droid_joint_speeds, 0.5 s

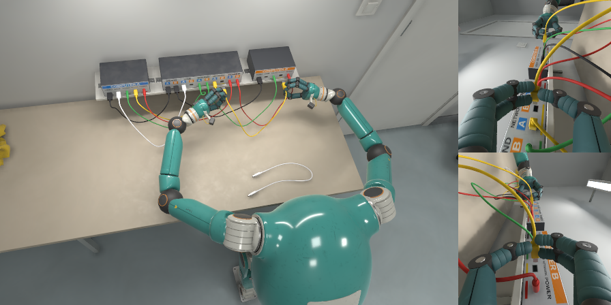R joints 70 51 -24 79 139 -47 -75, 658 -92 195, 30 95 4, -3 -4 100, 5, tips 0 -12 130, 12 8 130, -12 12 131. L joints 60 51 -12 81 140 -47 -76, 661 163 196, 42 -90 14, 5 -13 -99, 5, tips 0 13 131, 12 -8 132, -12 -11 132. Torso joints 362. Base. Camera -144 435 1347, 42 -18 -89, -21 -97 10

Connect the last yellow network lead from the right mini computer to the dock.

[0.06, -0.05, 0.00, -0.13, 0.00, -0.07, -0.04, 1.00, 0.000, 0.000, 0.000, 0.000, 0.000, 0.000, 0.000, 0.000, 0.000, 0.08, -0.03, -0.02, -0.13, -0.01, -0.08, -0.02, 1.00, 0.000, 0.000, 0.000, 0.000, 0.000, 0.000, 0.000, 0.000, 0.000, 0.000, 0.000, 0.000, 0.000]
